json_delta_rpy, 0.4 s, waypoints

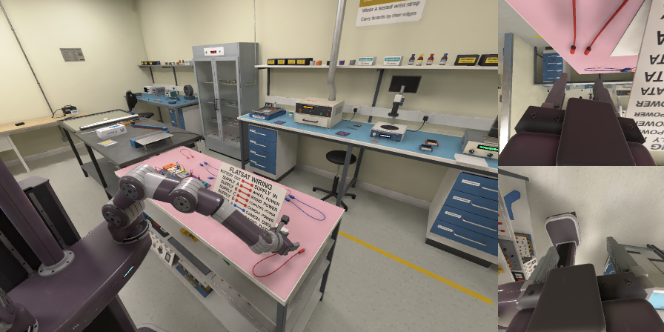R 310 -274 217, 0 0 -100, 0 -100 0, 94. L 622 418 102, 36 70 -61, -81 56 17, 51. Base. Camera 688 -196 773, -32 82 -47, 94 34 -3

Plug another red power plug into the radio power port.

{"right": {"position": {"x": 0.0, "y": -0.1, "z": -0.1}}, "left": {"position": {"x": 26.2, "y": 11.8, "z": -40.3}, "rotation": {"roll": -2.6, "pitch": -9.2, "yaw": 5.4}}, "base": {"forward": 0.0, "left": 0.1, "turn_left": 0.0}}
